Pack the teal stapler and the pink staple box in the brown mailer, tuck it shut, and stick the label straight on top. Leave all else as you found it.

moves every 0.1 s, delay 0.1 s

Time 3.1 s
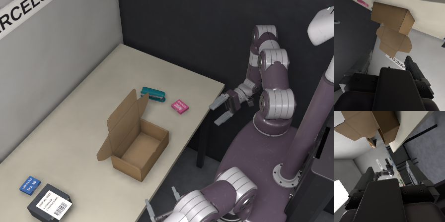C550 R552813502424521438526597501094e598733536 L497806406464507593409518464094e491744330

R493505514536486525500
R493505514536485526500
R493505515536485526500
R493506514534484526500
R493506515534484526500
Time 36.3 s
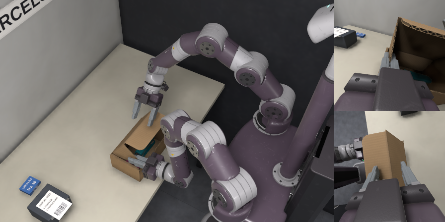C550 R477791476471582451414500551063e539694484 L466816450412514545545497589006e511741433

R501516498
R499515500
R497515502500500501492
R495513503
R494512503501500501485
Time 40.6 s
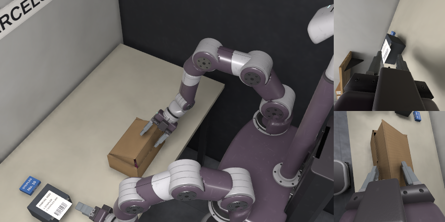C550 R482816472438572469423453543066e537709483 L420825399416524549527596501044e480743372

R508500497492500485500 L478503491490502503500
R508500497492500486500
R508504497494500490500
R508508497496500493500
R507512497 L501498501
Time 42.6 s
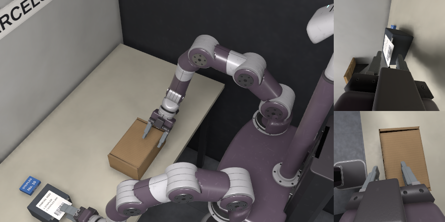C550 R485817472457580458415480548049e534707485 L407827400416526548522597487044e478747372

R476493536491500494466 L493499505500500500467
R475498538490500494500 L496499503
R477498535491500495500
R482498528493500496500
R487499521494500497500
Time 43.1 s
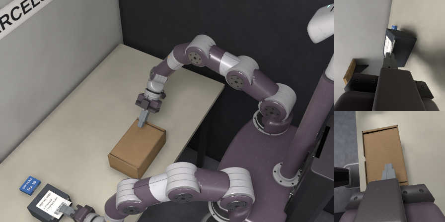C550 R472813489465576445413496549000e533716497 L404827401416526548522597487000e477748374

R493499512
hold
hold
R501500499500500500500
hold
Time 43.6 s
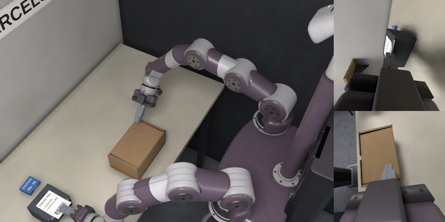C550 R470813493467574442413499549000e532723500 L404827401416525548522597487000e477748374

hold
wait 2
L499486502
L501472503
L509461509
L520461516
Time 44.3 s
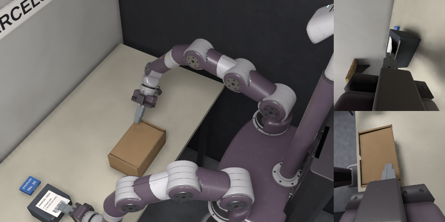C550 R469813493467575442413500549000e532723500 L404822402416526548522597487000e477743374

L530470525
L538484531
L541492535
L542493536
L543493535
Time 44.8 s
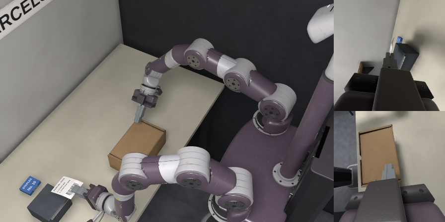C550 R470813493467575442413500549000e532723500 L419810415416526548523597487000e482728385

L543493535
L543493536
R501499500 L542493536
L542495536
L542496536
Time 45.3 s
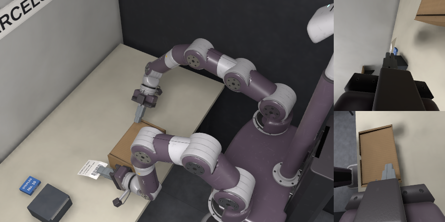C550 R470813493467575442413500549000e532723500 L441807433416526548522597487000e491723404

L541496536
L541497537
L540499538
L539501538
L538502538
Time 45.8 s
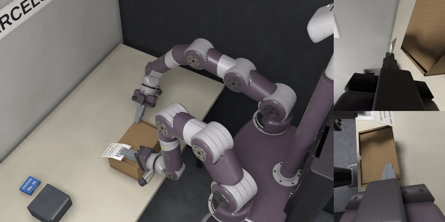C550 R470813493467574442413500549000e532723500 L462805452416526548522597487000e510722426

L537503537
L532504532
L524503526
L514502514
hold
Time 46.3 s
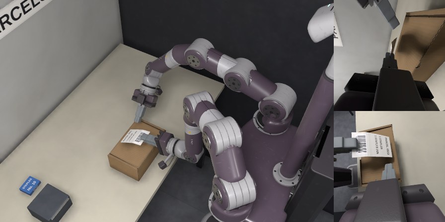C550 R470813494467574442413500549000e532723500 L479807470416525548522597487000e529724439

hold
hold
hold
hold
L500500498
hold
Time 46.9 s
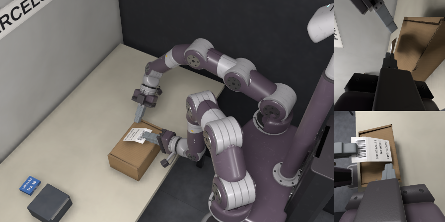C550 R470813494467574442413500549000e532723500 L480808471416526548522597487000e531725440

hold
hold
L502509497501499499500
R500499497 L503519496
R494500488 L503521497
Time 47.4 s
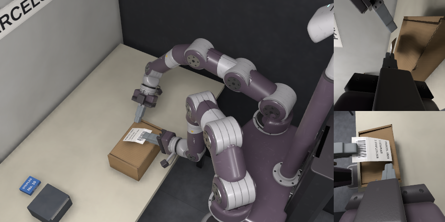C550 R470813494467574442413500549000e532723500 L480809471416526548522597487000e530726440

R488502476 L502517498
R484503468 L501513498
R483504466 L500510498
R487508472
R492511481
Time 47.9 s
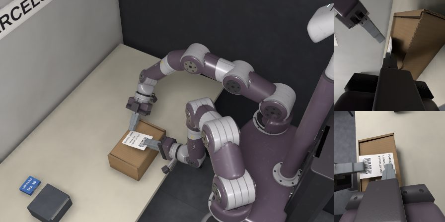C550 R463815482467575442413500549000e528724493 L481818470416526547523597488000e530735441

R496511490500501500500
R499510495
R500507498
R500505499
hold
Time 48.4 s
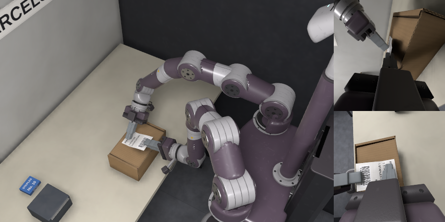C550 R461820477467575442413500550000e526729490 L480818470416526547523597487000e530735441

hold
hold
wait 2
L501499499500500500513
hold
hold
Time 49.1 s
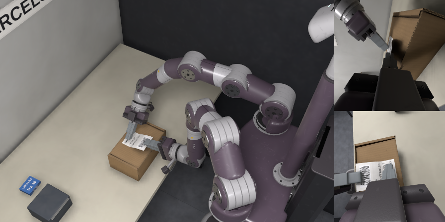C550 R461820477467574442413500550000e526729490 L480818470416526547523597487001e530735441

hold
R501499499 L506499496
R502493499 L516499490
R510491494 L520496483
R524494486 L516491476
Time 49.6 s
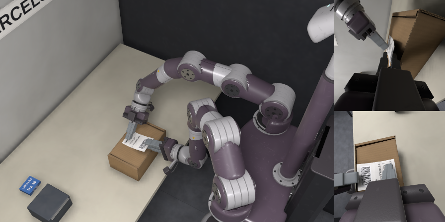C550 R461820477467574442413500550000e526728490 L483819468416526547523596487013e533735442

R527501484e503486496 L507486472500500500520e499490498
R517508490 L497482471
R506509496 L489480472501499500539
L487480472
R500502499 L488480472500500501500
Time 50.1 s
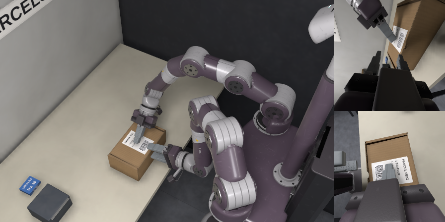C550 R469821472467574442413500550000e527723489 L486811455416527547524596487060e531729439

L489480472
L492485479
L495492490
R500498499
R501493499
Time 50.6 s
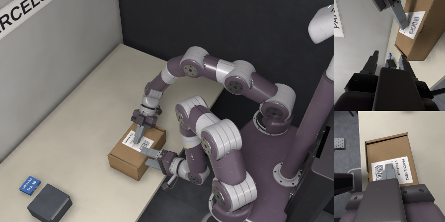C550 R469821472467575442413500550000e527723489 L481803444416526548523596487059e522722432

R509491494 L501499499
R524495486
R527502484
R517508490
R506509496
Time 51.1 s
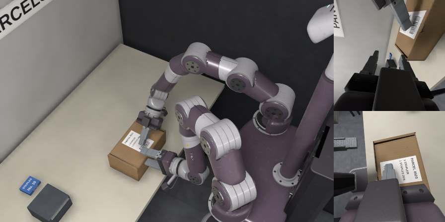C550 R476819468466575443414500550000e529717487 L481803444416526547523597488059e522723432

hold
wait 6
L500500500
hold
hold
L501499500
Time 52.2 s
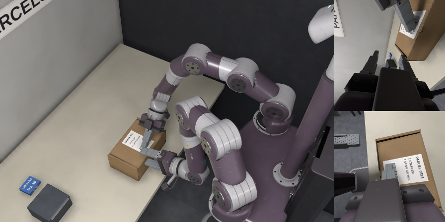C550 R478821467467574442413500550000e529718487 L481804444416526547523597487059e522723432

hold
R501500500
R501492501
R503482504500500500530
R508474512
R514472522500500500540
R518471530500500500530
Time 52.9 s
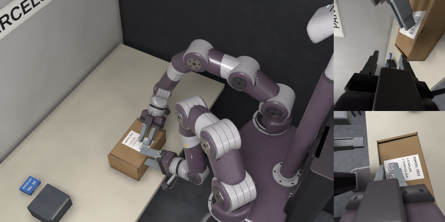C550 R479815469467574442413500550030e531713488 L481804444416526547523597487059e522723432

R520473534
R519477532
R516481526
R510488515
hold
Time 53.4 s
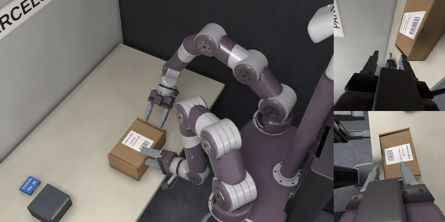C550 R488803485466574442414500550060e541703497 L481804444416526547523597487059e522723432

hold
hold
hold
hold
hold
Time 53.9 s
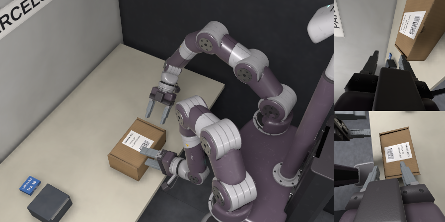C550 R489802487467574442413500550060e541702497 L481804444416526547523597487059e522723432

hold
hold
hold
hold
hold
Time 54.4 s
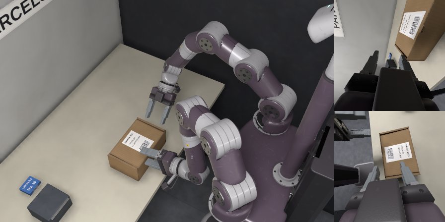C550 R489802487467574442413500550060e541703497 L481804444416526547523597487059e522723432

done
